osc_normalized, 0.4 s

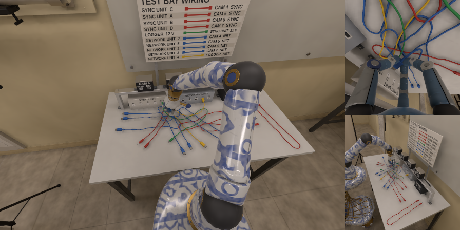R 584 75 884, 23 11 -97, -56 82 -5, 7, tips 0 -16 147, 6 6 144, -6 8 144. Base. Head -8 50. Camera 16 140 1524, 64 -9 -77, -14 -99 0

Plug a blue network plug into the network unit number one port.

[0.064, -0.521, -0.084, 0.000, -0.004, -0.455, 0.93, 0.000, -0.005, 0.006, 0.004, 0.005, 0.010, -0.006, 0.006, 0.006, 0.000, 0.000, 0.000, 0.000, 0.000]
